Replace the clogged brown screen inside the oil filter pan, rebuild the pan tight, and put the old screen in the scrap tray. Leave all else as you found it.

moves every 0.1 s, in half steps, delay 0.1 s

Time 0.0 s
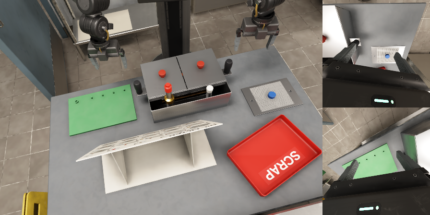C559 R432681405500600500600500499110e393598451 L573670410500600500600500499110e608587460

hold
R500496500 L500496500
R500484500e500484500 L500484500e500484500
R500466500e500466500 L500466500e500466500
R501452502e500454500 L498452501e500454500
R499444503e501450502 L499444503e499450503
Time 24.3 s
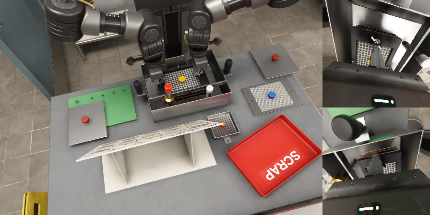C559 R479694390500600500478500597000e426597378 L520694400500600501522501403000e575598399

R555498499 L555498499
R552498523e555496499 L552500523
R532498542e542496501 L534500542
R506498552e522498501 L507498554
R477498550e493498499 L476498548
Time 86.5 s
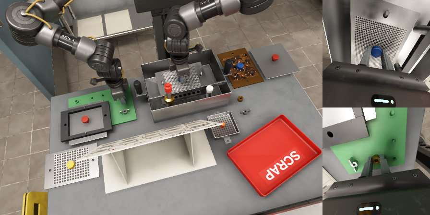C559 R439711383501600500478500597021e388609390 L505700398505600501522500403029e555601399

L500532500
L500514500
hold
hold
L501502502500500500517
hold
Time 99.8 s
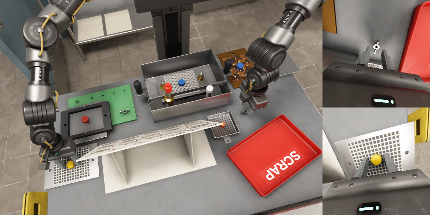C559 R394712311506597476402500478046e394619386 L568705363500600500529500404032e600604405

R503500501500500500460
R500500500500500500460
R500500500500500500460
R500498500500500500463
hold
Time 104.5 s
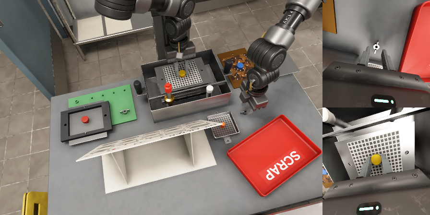C559 R505690398506597476402500478028e463587384 L568705363500600500529500404032e600604405

R500498500
R499500498
R497504499
R498508501
R499514503
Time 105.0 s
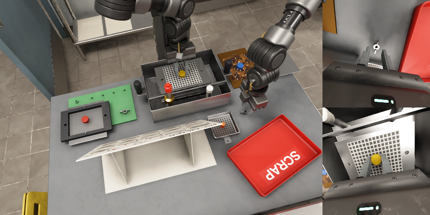C559 R505690398505597476403500478028e463587384 L568705363500600500529500404032e600604405

R501518502
R500520500
R500522500
R500526500
R498524501
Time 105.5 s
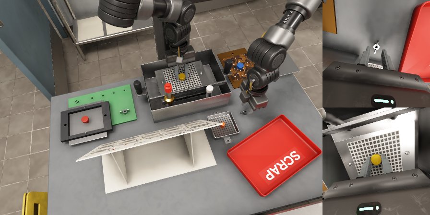C559 R505696398505597476403500478028e464593383 L568705363500600500529500404032e600604405

R499518503
R501508502
hold
hold
R500502500500500500518
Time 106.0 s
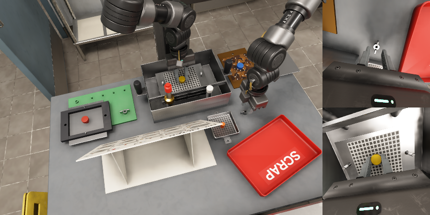C559 R505700398506597476403500478028e465597382 L568705363500600500529500404032e600604405

hold
hold
hold
R498486501
R498464501
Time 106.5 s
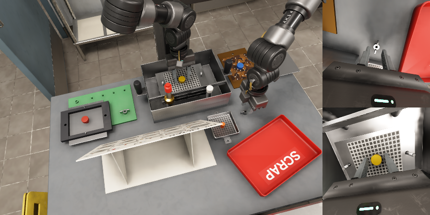C559 R505700398505597476403500478046e465597382 L568705363500600500529500404032e600604405

R495438498502502499500e480436509
R484414494502506499500e465418514
R466408487502514499532
R439418477504526498500
R422440467505534498500
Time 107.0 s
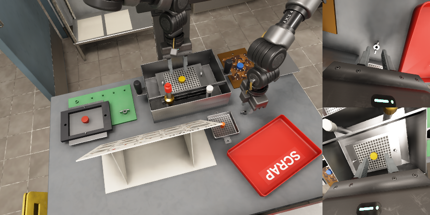C559 R500681396505597477401501485049e457581385 L568705363500600500529500404032e600604405

R414462464507536497500
R412478465507538497500
R414486464505538498500e400492506
R416492465505538498500e404496511
R415498468505536498500
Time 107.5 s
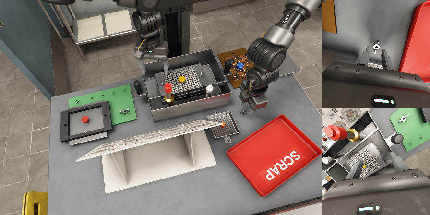C559 R477673387501598481402504519078e429574385 L568705363500600500529500404032e600604405

R415502468505536498500
R414506466505538498500
R414508464505538498500
R414512464505538498500e417520525
R416512465505538498500e425518528
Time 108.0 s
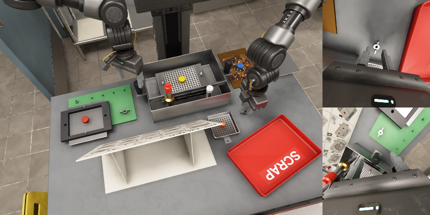C559 R454674378498599487415505552078e403578390 L568705363500600500529500404032e600604405

R417512467505536498500e429524528
R417516467504536498500e434526528
R417518467504536498500e442528526
R414522466505538498500e446528527
R414524466505538498500e452526526
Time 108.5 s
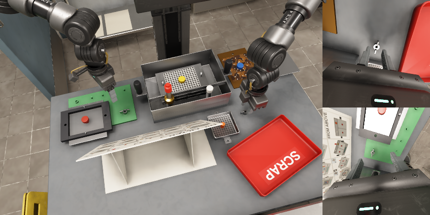C559 R432678369498600493437504578078e384585397 L568705363500600500529500404032e600604405

R414530466505538498500e460528523
R417536467505536498500e466532517
R419548466504536498500e473536512
R424562468504534498500e476550506
R441566476502528499500e483558501
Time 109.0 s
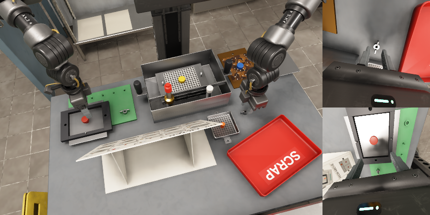C559 R409689360499600499468501595078e374593402 L568705363500600500529500404032e600604405

R467560486500516500500
R486542493500506500500
R498518496
hold
hold
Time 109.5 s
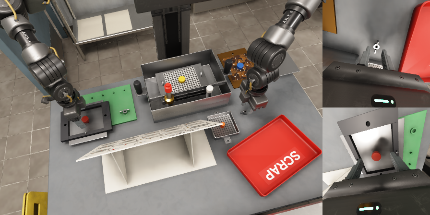C559 R402700357500600501478499597078e372603402 L568705363500600500529500404032e600604405

hold
R501518502
R501536502e498532496
R500540500
R500534500
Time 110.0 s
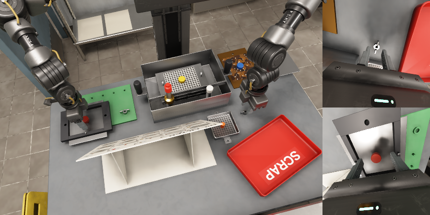C559 R403705357500600500478500597078e372606401 L568705363500600500529500404032e600604405

R500520500
R500506500499500498532
hold
R501500502
hold
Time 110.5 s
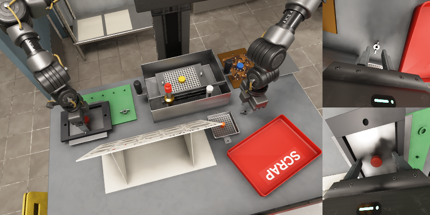C559 R403708357501600500478500597092e372609401 L568705363500600500529500404032e600604405

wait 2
R501496502
R501478502
R501450502
R510412502498500501500
R518390510
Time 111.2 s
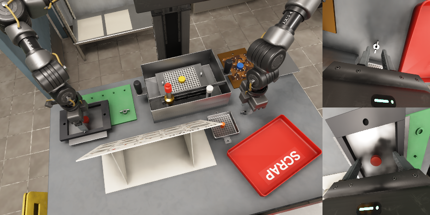C559 R402705357501600501478500597092e371607402 L567705362500600501529501404032e600604405

R536388521
R552398533e508440507
R572418542e518436501
R584436550e525446493
R593454555e537446485
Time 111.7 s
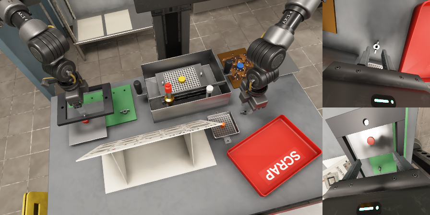C559 R412681363500600500478500598092e372594404 L567705363500600500529500404032e600604405

R597468555e547448479
R599478554
R603484552
R605488551
R606488549
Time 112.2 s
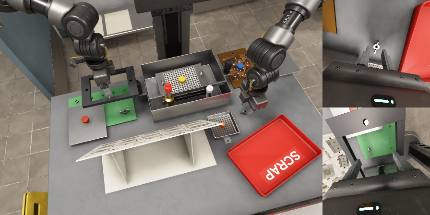C559 R437675377500600499478500598092e384584397 L568705363500600500529500404032e600604405

R607486546e595474462
R608486545e601474465
R606488540e603478471
R607488537
R608490535
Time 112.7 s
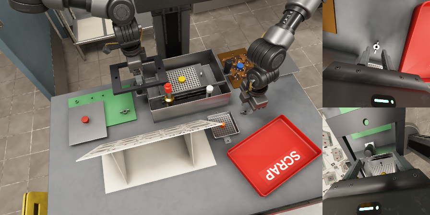C559 R465674389500600500478500598092e410579387 L568705363500600500529500404032e600604405

R610496534
R608508530
R605518527e611512494
R591540521e603528495
R575558515
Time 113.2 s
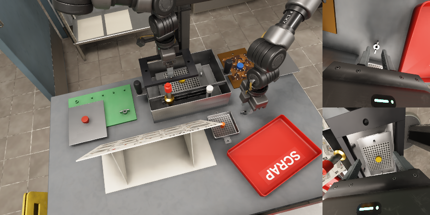C559 R493677397500600500478500598092e441580382 L568705363500600500529500404032e600604405

R548560509
R520548504
R503524501
hold
hold
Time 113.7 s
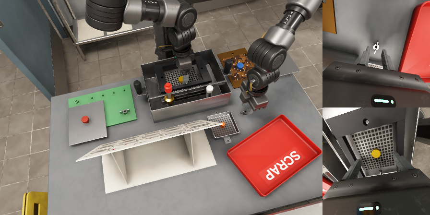C559 R505692399500600500478500597092e455592381 L568705363500600500529500404032e600604405

hold
hold
hold
hold
hold
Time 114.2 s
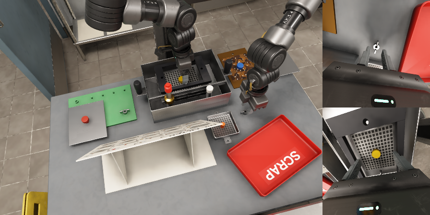C559 R505691399500600500478500597092e455592380 L568705363500600500529500404032e600604405

hold
R501492502
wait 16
R499494503
R499498503
R499504503
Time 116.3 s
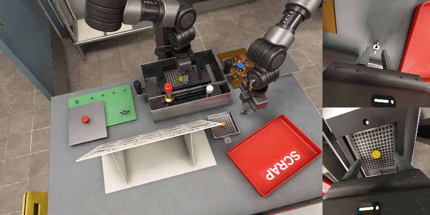C559 R505692399500600500478500597092e455592380 L568705363500600500529500404032e600604405

R501508502
R501510502
R500512500
R498514501
R499516503
